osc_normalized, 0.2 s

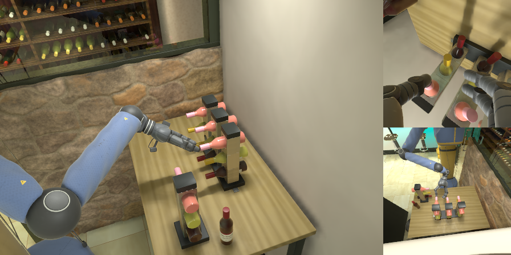R 904 -204 222, 78 -31 -55, -1 86 -50, 60, tips 0 -42 176, 15 41 178, -15 41 178. Base. Camera 693 -1069 1010, 19 77 -61, 95 -30 -8

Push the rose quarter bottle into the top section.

[0.047, 0.000, 0.002, 0.000, 0.000, 0.000, 0.20, 0.000, 0.000, 0.000, 0.000, 0.000, 0.000, 0.000, 0.000, 0.000, 0.000, 0.000, 0.000]
